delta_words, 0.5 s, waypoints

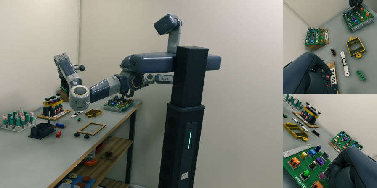R -74 589 2019, -35 93 -10, -93 -36 -6, 0, tips 21 44 80, 17 47 124, 6 44 75, -10 40 66, -22 38 60. L -369 481 1669, 0 100 0, -2 0 -100, 11, tips 15 -28 124, 15 -65 125, 6 -43 74, -10 -40 66, -21 -39 59. Base. Camera 650, 2 26 97, 100 -9 0

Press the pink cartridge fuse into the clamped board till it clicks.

R left 6 down 13 away 1 tipaway 0t500500500i500501501m500500500r499500500l500500500 L down 1 close 1t500500500i501500500m500500500r500500500l500500500 B500500500
